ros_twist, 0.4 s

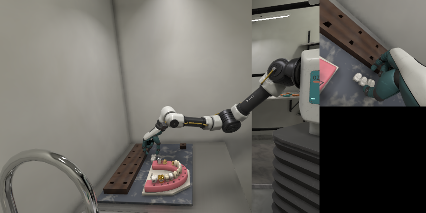R 512 -528 59, 0 0 -100, 89 -45 0, 24, tips 15 20 124, 16 74 125, 6 43 74, -10 40 66, -21 39 60. Base. Camera 756 385 486, -32 -93 -19, -94 34 -9

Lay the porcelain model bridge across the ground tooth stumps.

twist: {linear: {x: -0.009, y: 0.009, z: -0.052}, angular: {x: 0.01, y: 0.00, z: -0.03}}
gripper: {position: 0.015}
thumb: {thumb_x: 0.002, thumb_y: 0.021, thumb_z: -0.003}
index: {index_x: 0.002, index_y: -0.021, index_z: -0.003}
middle: {middle_x: 0.000, middle_y: 0.000, middle_z: -0.006}
ring: {ring_x: 0.000, ring_y: 0.000, ring_z: -0.003}
little: {little_x: -0.001, little_y: 0.001, little_z: -0.003}
cmd_vel: {linear: {x: 0.000, y: 0.000}, angular: {z: 0.000}}
